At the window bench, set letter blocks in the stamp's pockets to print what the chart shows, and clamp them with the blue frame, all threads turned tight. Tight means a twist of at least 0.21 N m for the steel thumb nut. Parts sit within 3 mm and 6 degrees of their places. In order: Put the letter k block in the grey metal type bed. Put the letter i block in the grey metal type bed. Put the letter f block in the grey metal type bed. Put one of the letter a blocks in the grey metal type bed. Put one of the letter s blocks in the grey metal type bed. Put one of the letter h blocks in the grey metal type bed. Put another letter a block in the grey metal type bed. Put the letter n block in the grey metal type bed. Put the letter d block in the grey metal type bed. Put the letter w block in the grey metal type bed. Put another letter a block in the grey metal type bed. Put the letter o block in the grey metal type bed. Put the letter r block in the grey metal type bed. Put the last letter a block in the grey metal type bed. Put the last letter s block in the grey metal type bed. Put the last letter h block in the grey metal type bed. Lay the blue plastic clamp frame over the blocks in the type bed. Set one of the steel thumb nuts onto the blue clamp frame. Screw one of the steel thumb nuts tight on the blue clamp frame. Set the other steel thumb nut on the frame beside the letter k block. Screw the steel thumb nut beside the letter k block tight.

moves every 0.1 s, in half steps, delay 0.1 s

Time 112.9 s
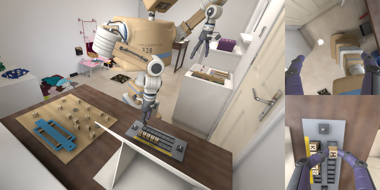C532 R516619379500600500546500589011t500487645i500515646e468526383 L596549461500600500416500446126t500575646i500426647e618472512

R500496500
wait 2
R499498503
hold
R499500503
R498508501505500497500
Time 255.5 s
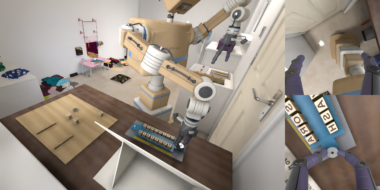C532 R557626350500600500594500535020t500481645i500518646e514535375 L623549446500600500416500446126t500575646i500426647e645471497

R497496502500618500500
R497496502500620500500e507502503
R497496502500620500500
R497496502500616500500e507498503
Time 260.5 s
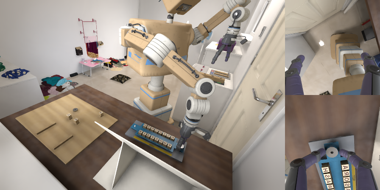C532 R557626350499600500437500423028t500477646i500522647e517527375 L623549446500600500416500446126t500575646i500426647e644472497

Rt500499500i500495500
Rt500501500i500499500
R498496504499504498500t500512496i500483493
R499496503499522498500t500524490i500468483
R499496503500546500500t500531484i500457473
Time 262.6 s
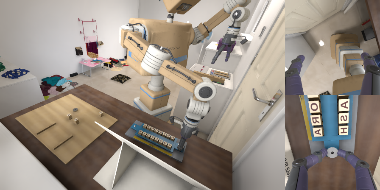C532 R557626350500600500572500570020t500481645i500518646e515535375 L623549446500600500416500446126t500575646i500426647e645471497

R497496502500616500500
R497496502500618500500e507502503
R497496502500618500500
R497496502500618500500e504498502
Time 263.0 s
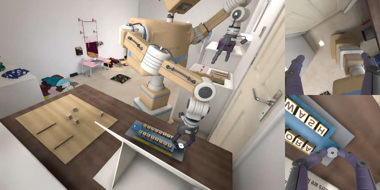C532 R557626350500600500600500495020t500481645i500518646e515535375 L623549446500600500416500446126t500575646i500426647e645471497

R497496502500620500500e504496502
R497496502500618500500
R498496504500616500500e505504504
R498496504500612500500
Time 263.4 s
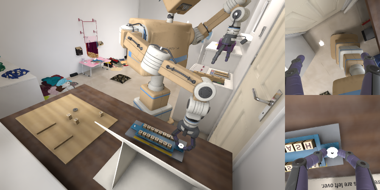C532 R557626350500600500563500422020t500481645i500518646e514536375 L623549446500600500416500446126t500575646i500426647e645471497

R498496504500574500500
R497496502500528500500
hold
hold
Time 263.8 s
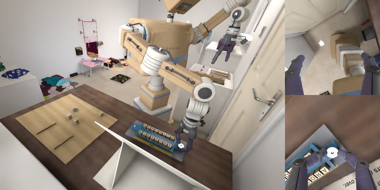C532 R557626350500600500534500406020t500481645i500518646e515536375 L623549446500600500416500446126t500575646i500426647e645471497

hold
hold
R498494504
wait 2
R498490504t500523490i500466482
R498488504t500508498i500487496
R498488504500498500500t500499500i500501500
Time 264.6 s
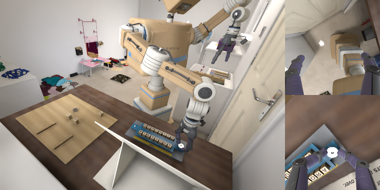C532 R557626350500600500534500406020t500481645i500518646e514536375 L623549446500600500416500446126t500575646i500426647e645471497

R498486504500494500500t500497500i500503500
R498488504500478500500t500497499i500503499e508484502
R497492502500454500500e510480500
R498496501500422500500t500499500i500503500e509480503
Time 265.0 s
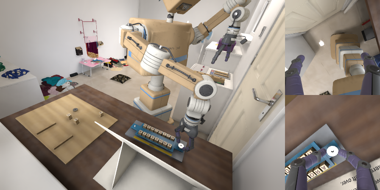C532 R557624350500600500544500410027t500477645i500521646e514534375 L623549446500600500416500446126t500575646i500426647e645471497

R497496502500398500500t500499501
R497496502500388500500t500498501
R497496502500386500500i500502501
R498498504500384500500i500501500
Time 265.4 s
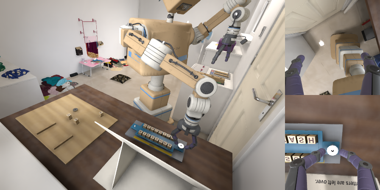C532 R557624350500600500592500461031t500476646i500523646e515530374 L623549446500600500416500446126t500575646i500426647e645471497

R498498504500384500500i500501500
R498498501500386500500
R498496501500386500500e508496504
R498496504500386500500e504504502
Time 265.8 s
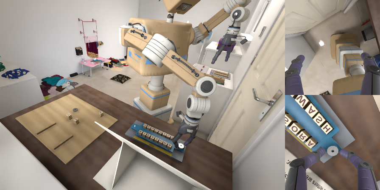C532 R557624350500600500591500542033t500475646i500524646e516526375 L623549446500600500416500446126t500575646i500426647e645471497

R497498502500386500500e504506502
R498498501500386500500e507506503
R498496501500384500500e507504503
R498496504500384500500e506506501
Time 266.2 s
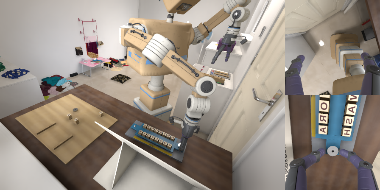C532 R557624350500600500521500598033t500475646i500525646e516527375 L623549446500600500416500446126t500575646i500426647e645472497

R498496504500384500500
R497498502500386500500e507504503
R498498501500384500500
R497498502500384500500e504506502
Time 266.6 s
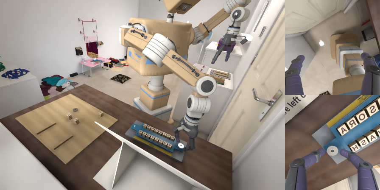C532 R557624350500600500451500587033t500475646i500525646e516526375 L623549446500600500416500446126t500575646i500426647e645471497

R498496504500386500500e504506502
R497498502500384500500e502506503
R498496501499386498500e503502501
R499496503499384498500e503502501
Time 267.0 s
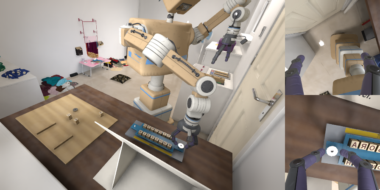C532 R557624350500600500401500513033t500475646i500525646e516526375 L623549446500600500416500446126t500575646i500426647e645471497

R499498503500384500500e505506504
R498500504500384500500
R497500502500390500500e507496503
R497500499500422500500
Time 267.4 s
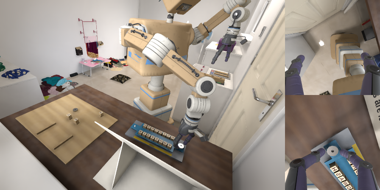C532 R557624350500600500417500444033t500475646i500525646e516526375 L623549446500600500416500446126t500575646i500426647e645472497

R497504502500460500500
hold
R498498501500496500500
R498496501
